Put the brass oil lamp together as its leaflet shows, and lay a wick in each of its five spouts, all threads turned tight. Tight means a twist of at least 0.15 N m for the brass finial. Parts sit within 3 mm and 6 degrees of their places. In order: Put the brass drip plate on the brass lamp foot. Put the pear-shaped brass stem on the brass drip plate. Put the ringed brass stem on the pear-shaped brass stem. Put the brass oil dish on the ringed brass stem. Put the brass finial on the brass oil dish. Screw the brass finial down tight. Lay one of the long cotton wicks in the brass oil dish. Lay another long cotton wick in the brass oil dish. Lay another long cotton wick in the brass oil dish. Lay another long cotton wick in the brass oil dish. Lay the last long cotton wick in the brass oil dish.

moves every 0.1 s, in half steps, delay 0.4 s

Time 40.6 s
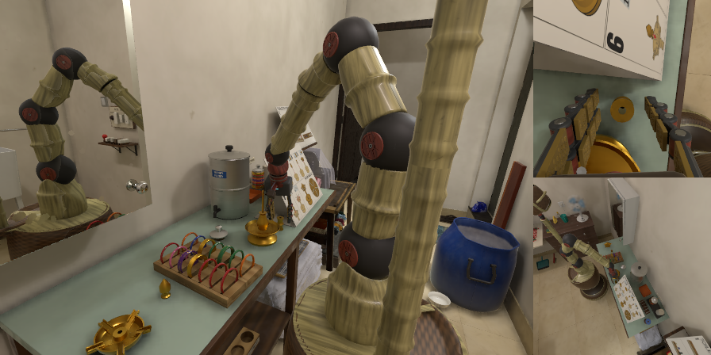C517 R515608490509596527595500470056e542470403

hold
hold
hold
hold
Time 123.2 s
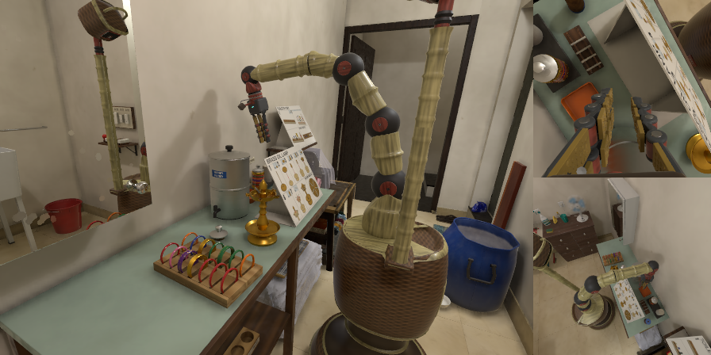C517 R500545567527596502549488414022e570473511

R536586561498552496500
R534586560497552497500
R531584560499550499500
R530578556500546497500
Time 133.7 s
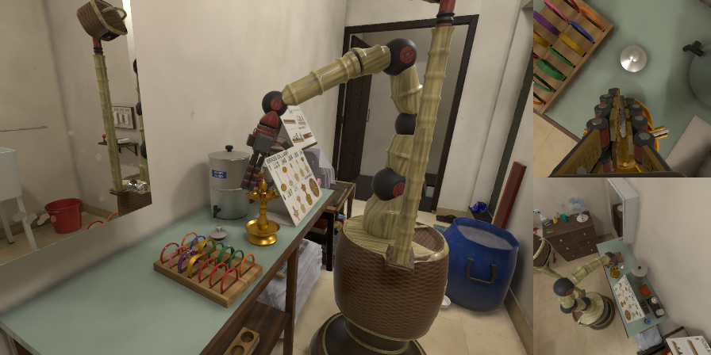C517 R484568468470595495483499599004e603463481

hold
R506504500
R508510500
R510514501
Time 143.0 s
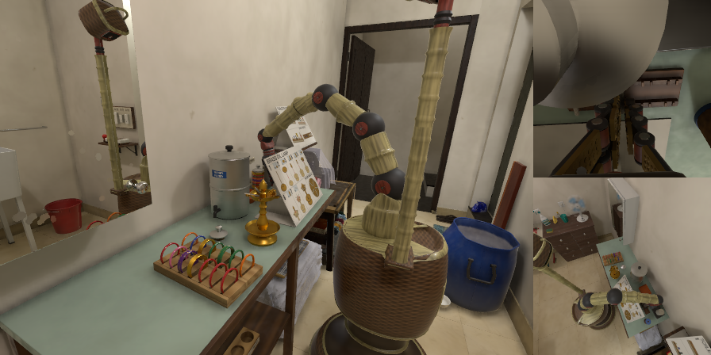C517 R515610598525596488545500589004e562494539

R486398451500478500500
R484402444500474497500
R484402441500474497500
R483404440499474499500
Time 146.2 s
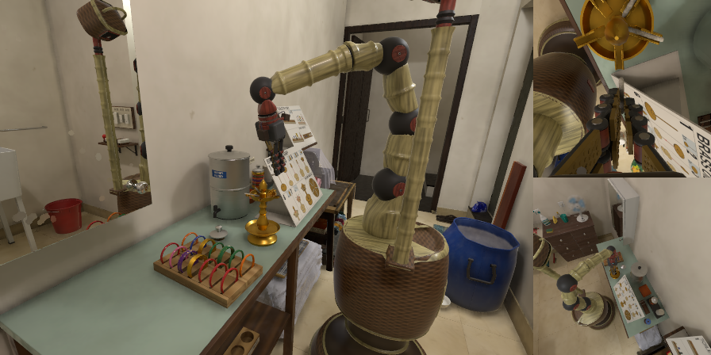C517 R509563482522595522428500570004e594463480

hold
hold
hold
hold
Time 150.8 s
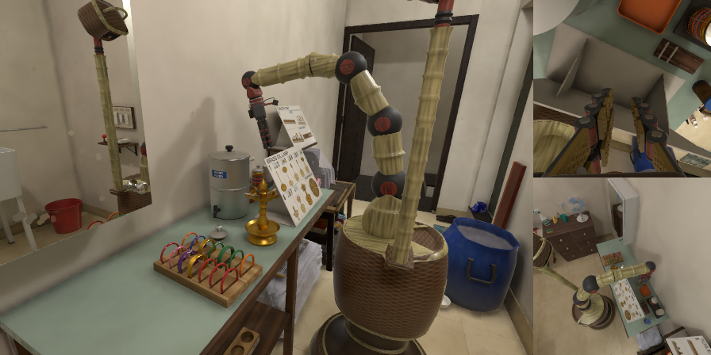C517 R502551560528596499501500600022e572471508

R520592560501528501500
R520590560501528501500
R519582553501524501500
R515574545501520501500
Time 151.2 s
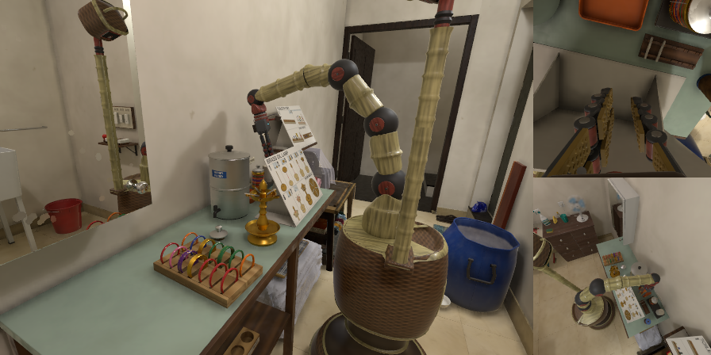C517 R507573575527596493524500597022e568477518

R514568538501514501500
R514568532
R511564524
R506558514
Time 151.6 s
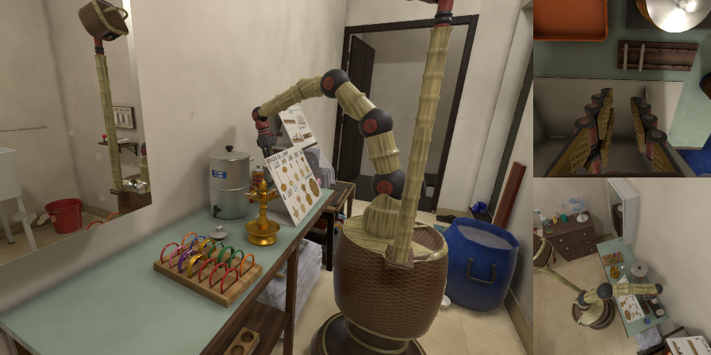C517 R510590586525596488541500591022e565484528

R502544504
R501532499
R500514497
hold
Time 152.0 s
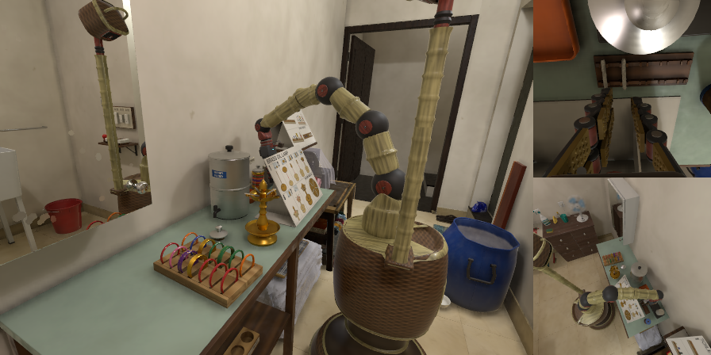C517 R512603592525596487544501590022e562490534

hold
hold
hold
hold
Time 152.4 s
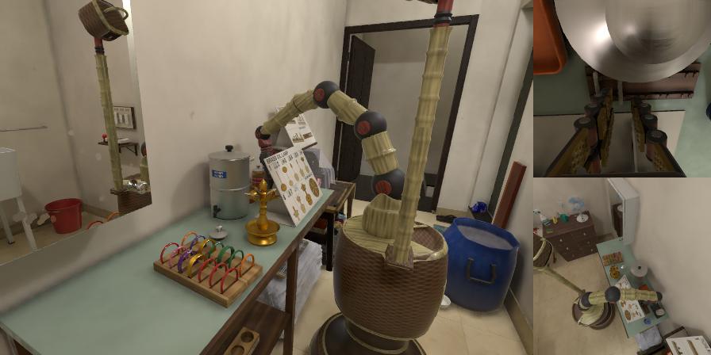C517 R512609592525596488543500590022e561492535

hold
hold
R501496496
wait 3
R501500499500500500489
R500504497
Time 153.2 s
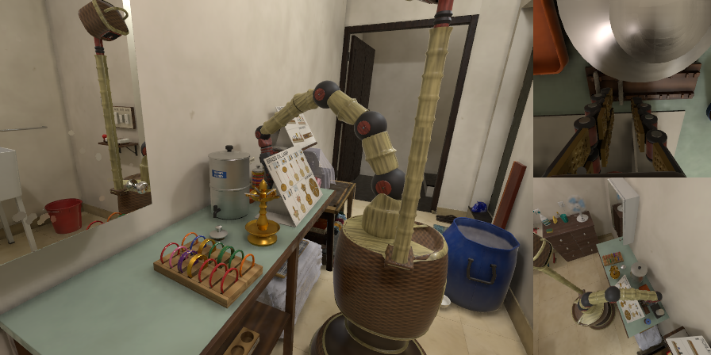C517 R512609592525596488543500590022e561492535

R500506497500502500500
R501506499
R501504499
R501504499
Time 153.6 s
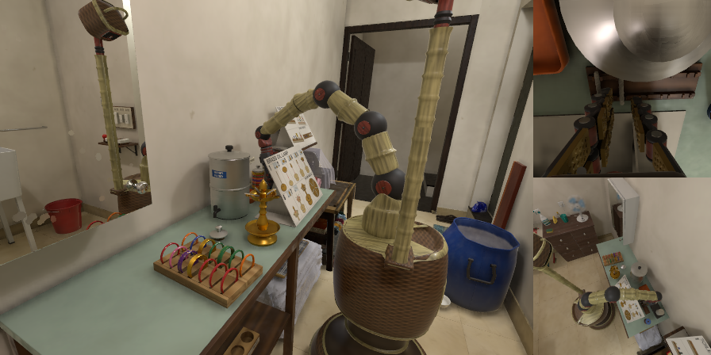C517 R512610592525596488543500590021e561492535

R500506497
R503506497
R503506497
R501504499
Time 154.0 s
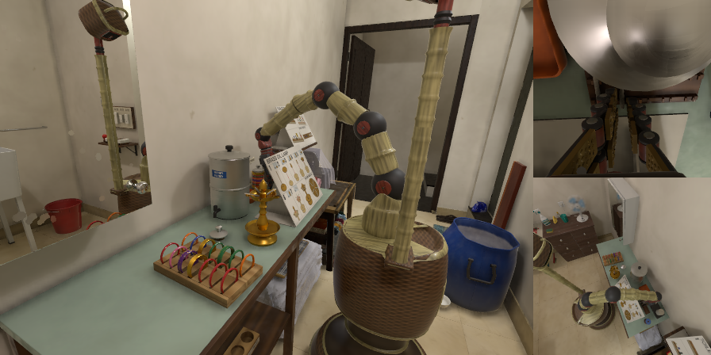C517 R512611592525596488544500590011e561493536

hold
R501500499
R501498499501500499489
hold
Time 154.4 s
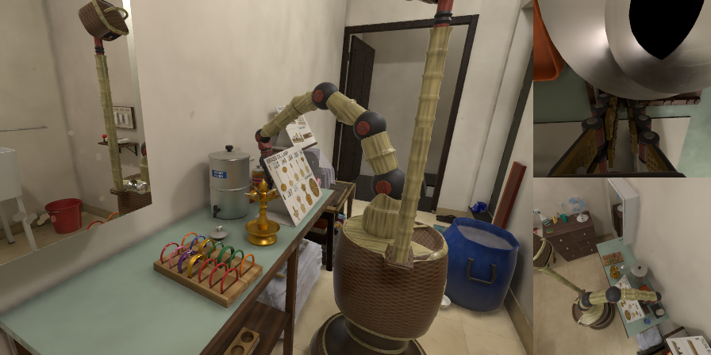C517 R512613592525596488544500590011e560493536

R500496497
hold
hold
hold
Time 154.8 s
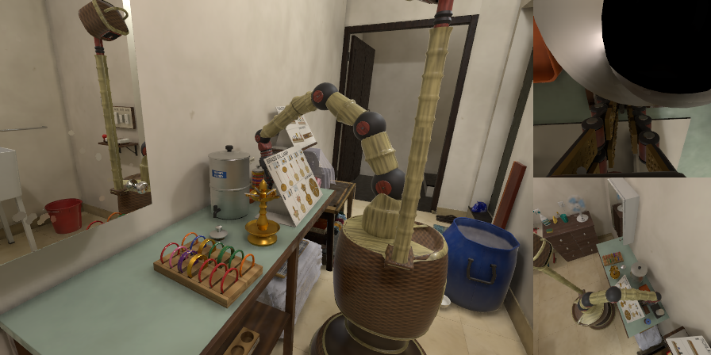C517 R512614592525596488544499590009e560494536

hold
hold
hold
hold
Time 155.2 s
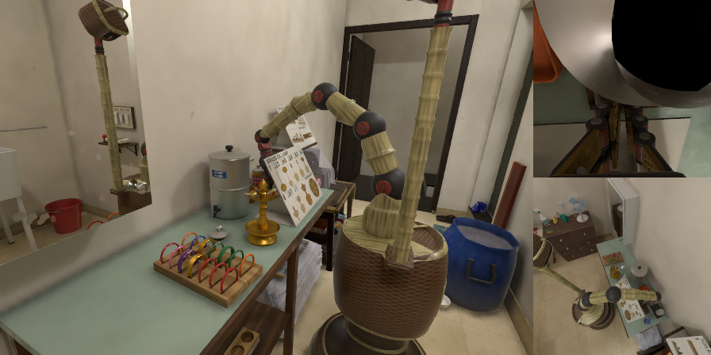C517 R512613592525596488544499590004e560494536

R501472499
R501442496
R497412486500502500500
R492402473500506500500
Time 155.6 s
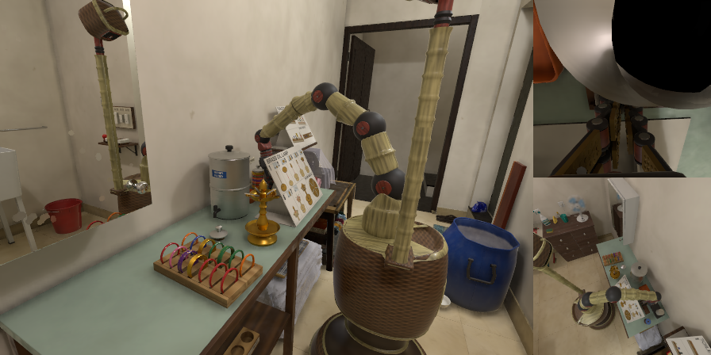C517 R512613592525596488544499590004e560494536

R483398459500514500500
R479402447500520500500
R474404440497524500500
R474408434497526500500
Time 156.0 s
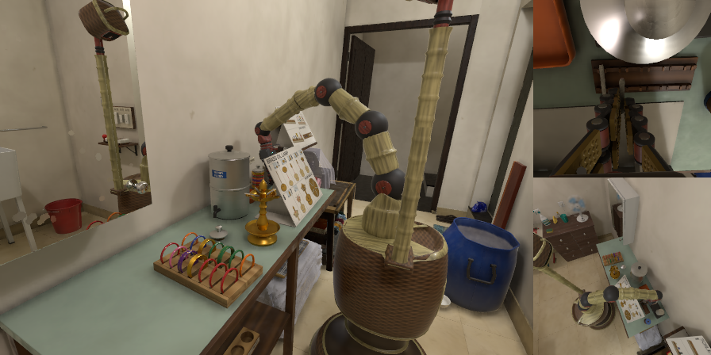C517 R511599589525596488546499589004e563487531

R473408436497526500500
R474408434499526499500
R474408434499526499500
R473408433497526500500
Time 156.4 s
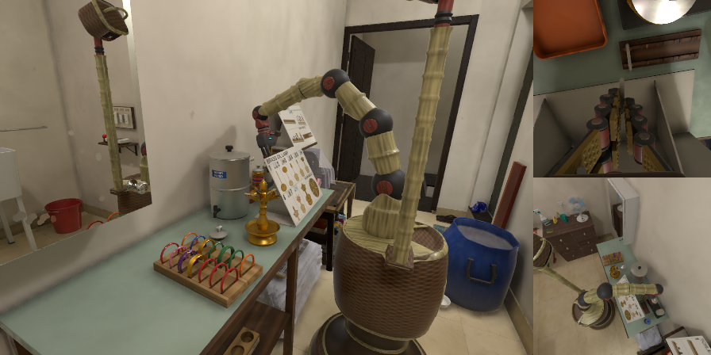C517 R506579578522596484559499581004e567480523

R474412429497526500500
R474418423497526500500
R476434412497526500500
R479448403497526500500
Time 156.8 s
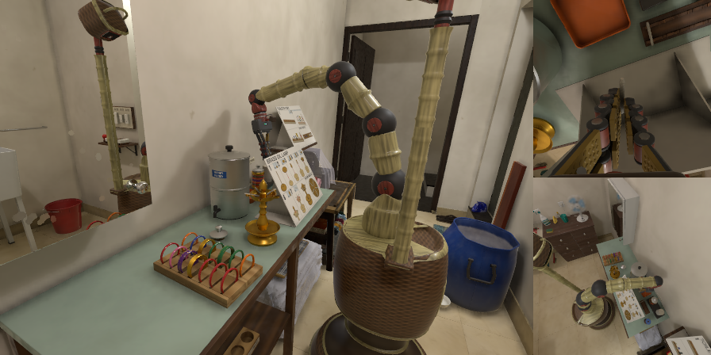C517 R499558563519596480574500567004e570475516

R481466394497526500500
R484480392499526501500
R487492389499524501500
R488496387497524500500
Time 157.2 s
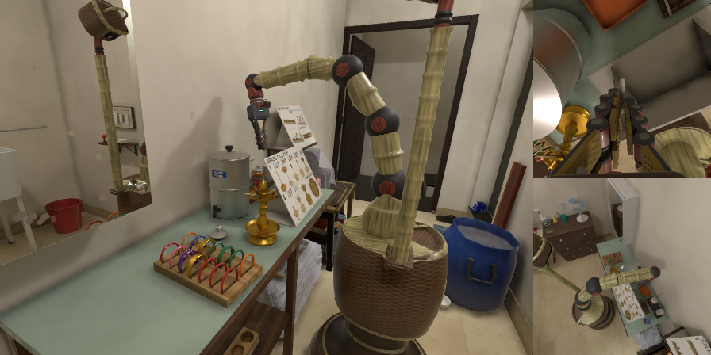C517 R495547547515596477584500554004e574470508

R488496387497526500500
R488498387497526500500
R492500388499526501500
R497504387499526501500
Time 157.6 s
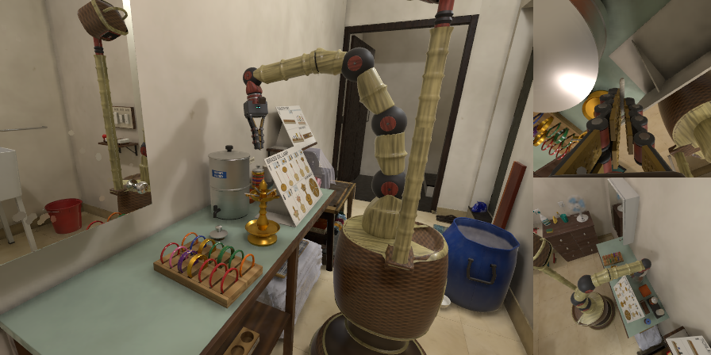C517 R491545524511596475592499538004e579467498

R501506388497526503500
R505508389496526502500
R511510389497526500500
R514512389497526500500
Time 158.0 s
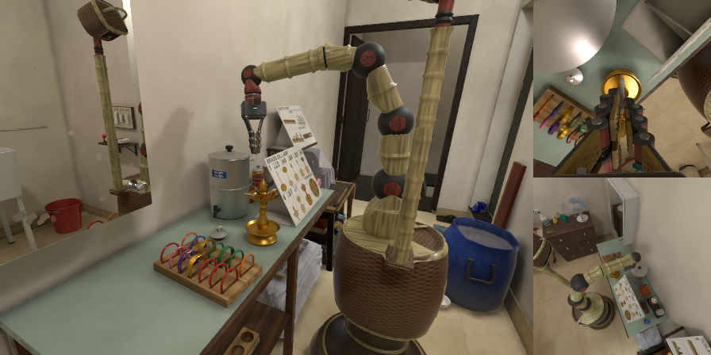C517 R489545500506596473598499521004e586464491

R517514389497526500500
R518516393497526500500
R516518408499522501500
R513522425499518501500
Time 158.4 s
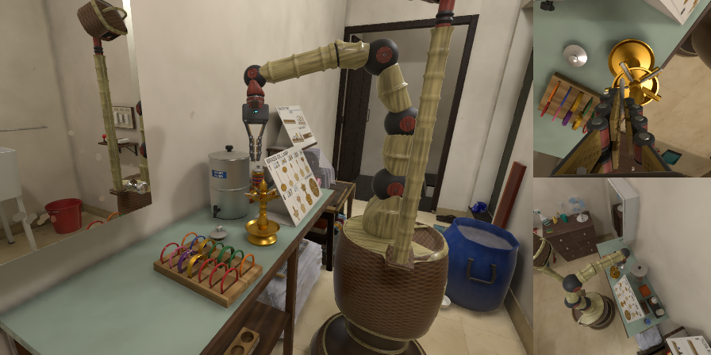C517 R491548477501596472600499503004e593463485

R513540446
R510560469497504500500
R508566497
R508556521
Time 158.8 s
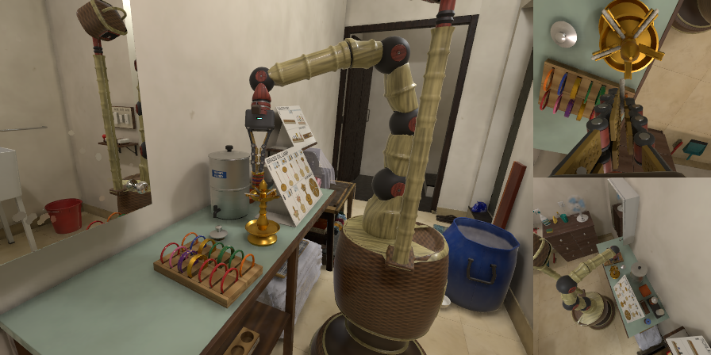C517 R494553456496596472599500486004e598462482

R506538528
R508526524
hold
R503502503
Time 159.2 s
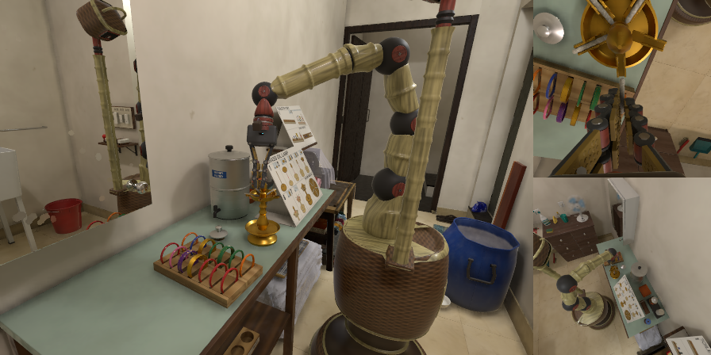C517 R495566456496596471599499485004e597463481

hold
hold
R503496503
hold
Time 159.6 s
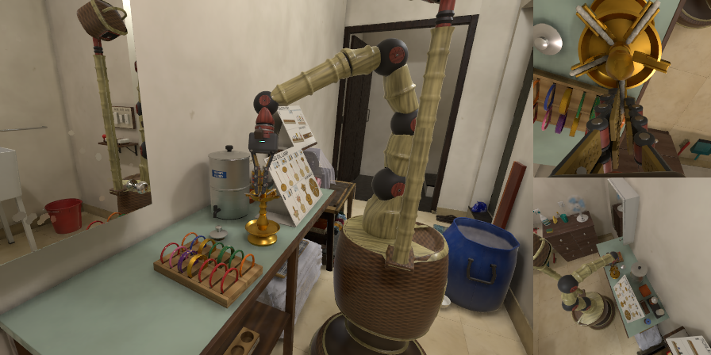C517 R495569458496596471599500485004e596464482

hold
hold
hold
R503496503
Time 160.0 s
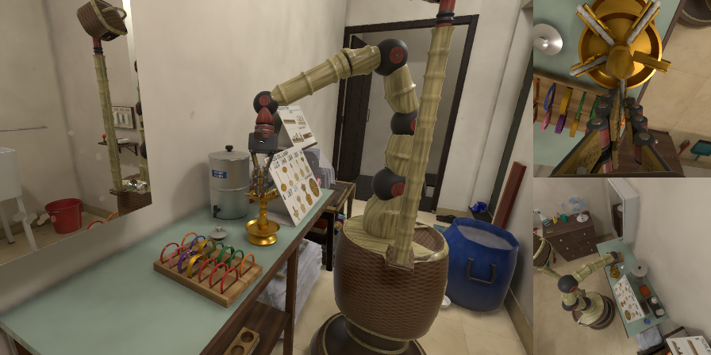C517 R495569458496596471599500485004e596464482

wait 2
R504498501
hold
R504500501
R504502504
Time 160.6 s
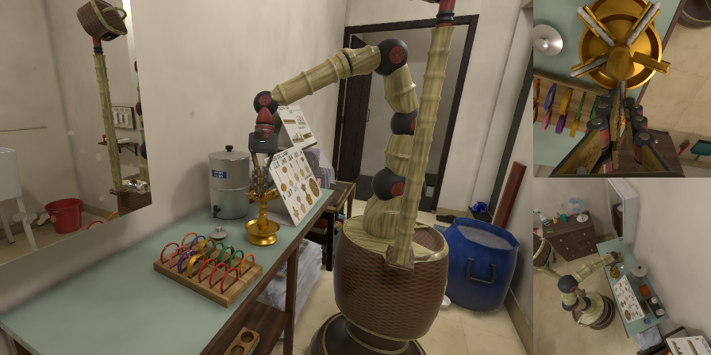C517 R496569458496596471599500485004e596464482

R504506507
R503508508499500501500
R503508506
R503508503
R501506501500500500510
R501502501500500500508
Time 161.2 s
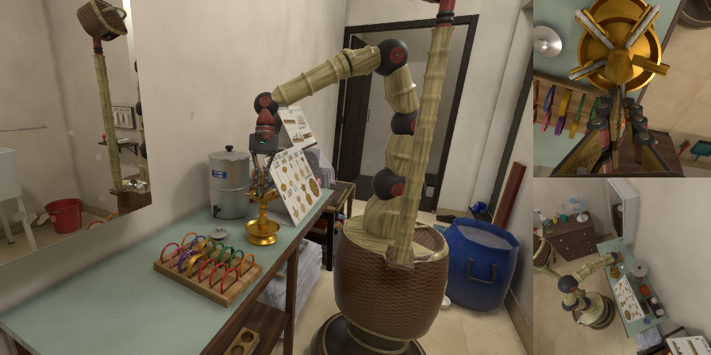C517 R496570459496596471599500485004e596464482

hold
hold
hold
hold
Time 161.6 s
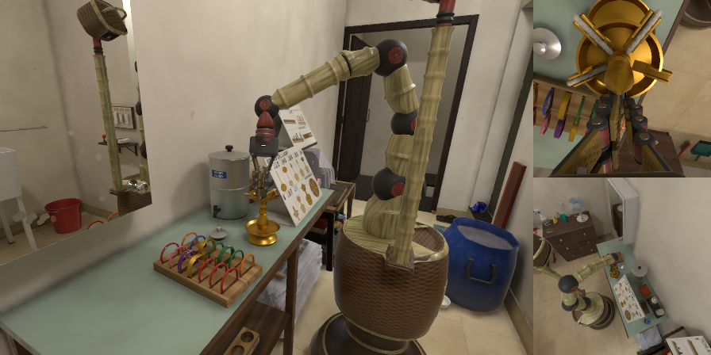C517 R496572459496596471599500485004e595464482

R503498500
hold
hold
R503472491
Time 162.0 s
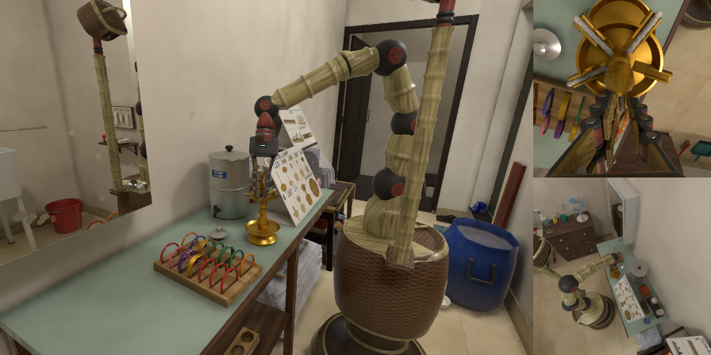C517 R496572460496596471599500485014e596464482

R500446486
R496418496500498503500
R493412519500494500500
R487420554500484500500
R484438584500478500508
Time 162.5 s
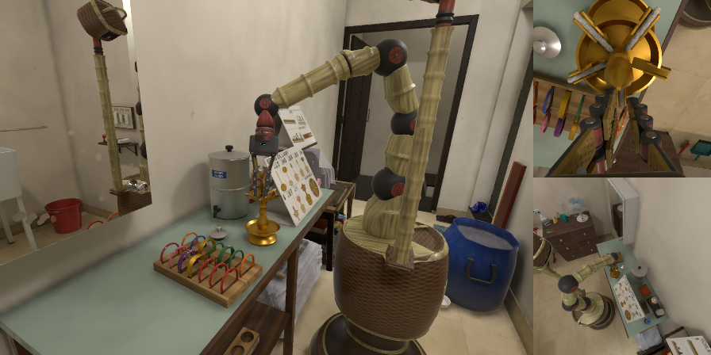C517 R496565458496596471599500485014e597463482

R482452601500474500500
R483458608501472499500
R485464609501472499500
R488468609501472499500
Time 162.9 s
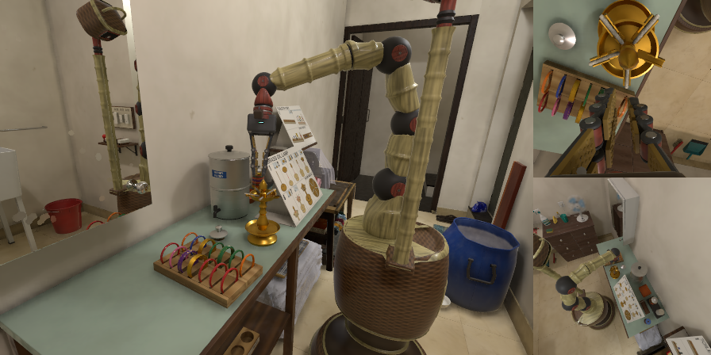C517 R493552467497596471600501495014e597462483

R493474612503472500500
R499478615501472501500
R505484614501474501500
R509492616503474500500
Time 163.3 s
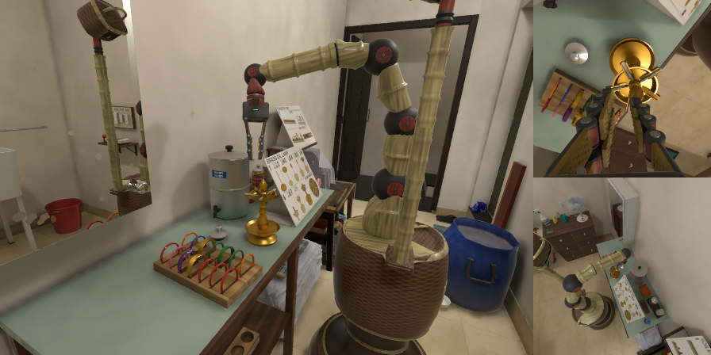C517 R489544489504595471599501514022e589463488

R512496616503472500500
R512498616503472500500
R515502616501472499500
R516508614501472499500
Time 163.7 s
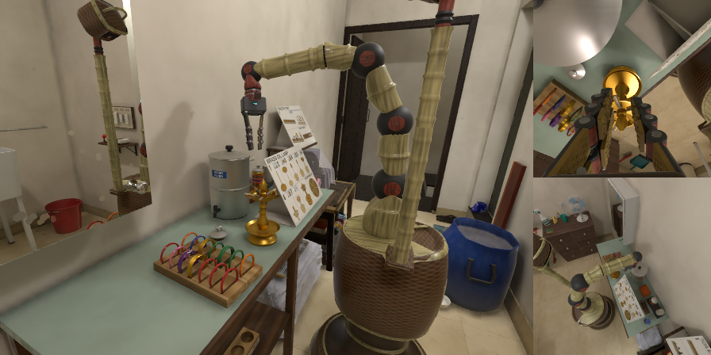C517 R489541513508596472595501533022e582465495

R519522611503472500500
R521536605503472500500
R525556595503472500500
R525572584503474500500
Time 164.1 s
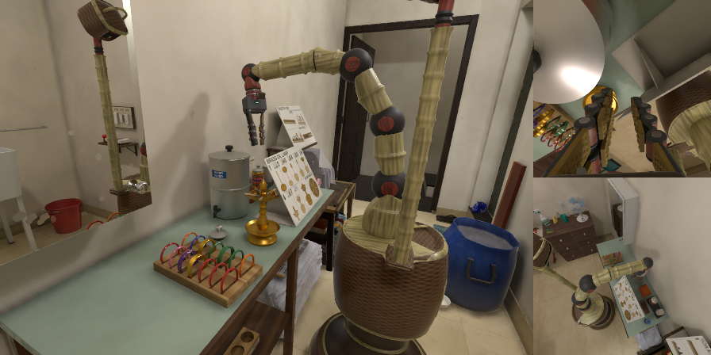C517 R491541536514596474586501551022e575469504

R529586571503474500500
R529592563503472500500
R529596560503472500500
R527596559501472501500
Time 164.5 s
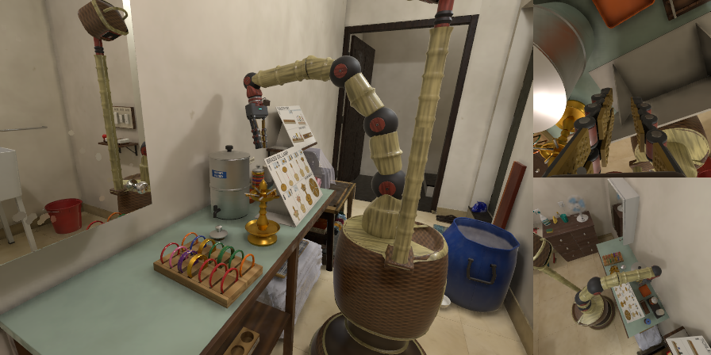C517 R496552556518596478575501566022e570473513

R529596557501472501500
R529594557503472500500
R526584552503476500500
R522574543501480501500
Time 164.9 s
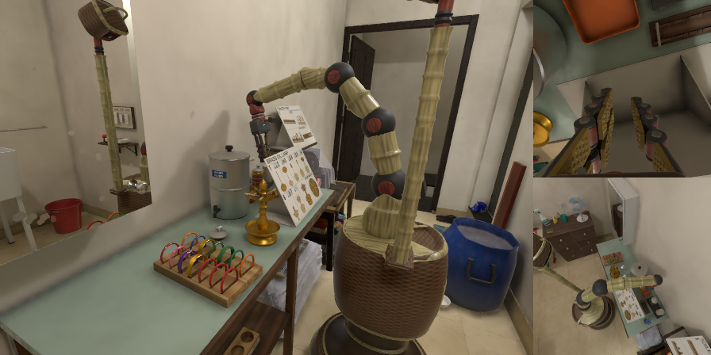C517 R502574570522596482559501581022e567478519

R519574538501488501500
R519576535503494500500
R514572526
R508562515
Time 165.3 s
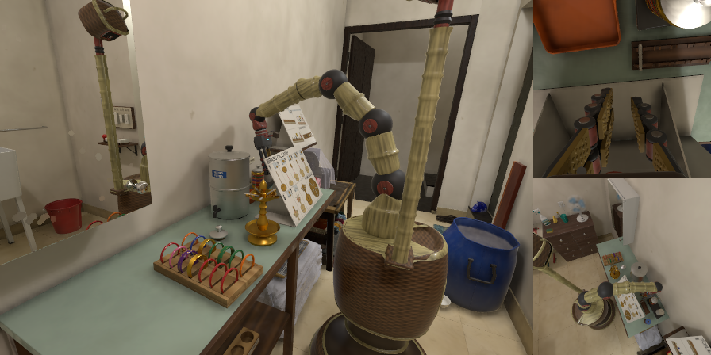C517 R506589579525596486546501589022e564484525

R504548504
R503532500
R501514499
hold
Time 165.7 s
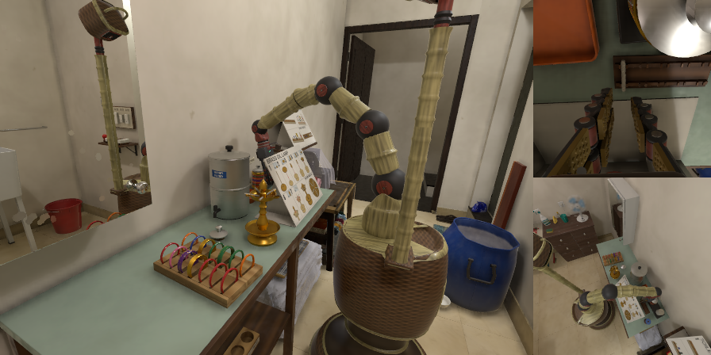C517 R509606585525596487544501590022e561489531

hold
hold
hold
hold
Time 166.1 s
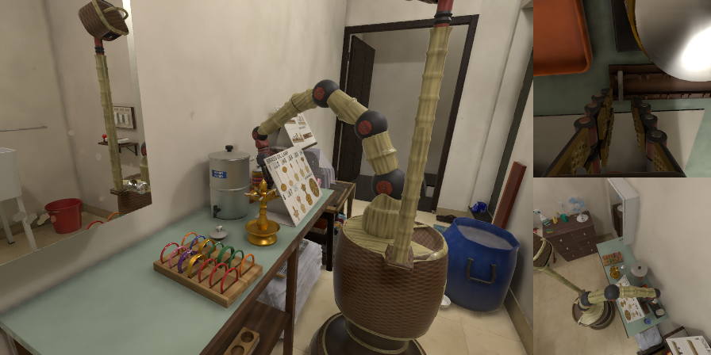C517 R509609585525596487544500590022e560491532

R500496497
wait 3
R501500499500500500489
R501504499500502500500
R501506499
R501506499501502501500
R501506499501502501500
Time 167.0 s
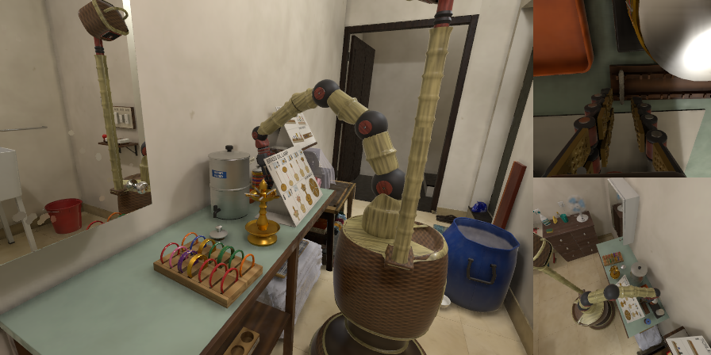C517 R509609585525596487544500590022e560491532

R501504499
R500504497500502500500
R500506497
R501506499
